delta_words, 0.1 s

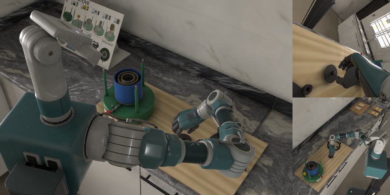R 153 1077 960, -8 95 31, -97 0 -25, 27, tips 15 27 124, 21 68 125, 4 70 125, -13 70 121, -28 72 109. Base. Camera 1150, 0 68 74, 100 0 0

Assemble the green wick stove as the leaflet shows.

R right 0 open 3t500497500i500501500m500500500r500500500l500501500 B500500500
